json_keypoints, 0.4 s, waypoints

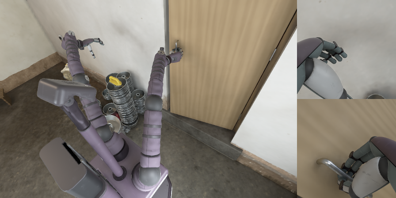R 839 182 1064, 84 53 -13, 53 -85 1, 0, tips 15 36 138, 20 45 139, 4 45 139, -12 51 135, -28 49 122. L 495 731 1063, 44 -6 -90, -90 -8 -44, 114, tips 15 24 137, 21 -109 141, 4 -109 140, -13 -110 136, -28 -111 118. Camera -75 -432 1710, 45 51 -73, 65 -75 -11
{"right": {"points": [738.2, 118.6, 1080.4, 833.7, 190.2, 1064.1, 844.3, 173.2, 1064.3], "thumb": [15.2, 35.6, 137.6], "index": [20.4, 45.4, 139.4], "middle": [4.0, 44.6, 139.0], "ring": [-12.3, 50.9, 135.4], "little": [-28.2, 48.8, 121.7]}, "left": {"points": [442.1, 738.1, 1170.7, 435.0, 726.1, 1033.9, 555.2, 736.8, 1092.6], "thumb": [15.1, 24.4, 137.4], "index": [21.0, -109.3, 140.6], "middle": [4.0, -109.3, 140.5], "ring": [-12.5, -110.0, 135.9], "little": [-28.1, -111.1, 118.1]}}

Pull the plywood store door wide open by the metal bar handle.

{"right": {"points": [696.5, 94.1, 1079.9, 785.6, 173.5, 1064.5, 797.7, 157.6, 1064.7], "thumb": [17.9, 60.0, 127.2], "index": [18.1, 29.1, 131.3], "middle": [4.7, 37.2, 135.7], "ring": [-12.1, 48.1, 134.4], "little": [-27.1, 44.5, 120.0]}, "left": {"points": [441.7, 738.6, 1170.5, 434.7, 726.6, 1033.7, 554.9, 737.2, 1092.4]}}
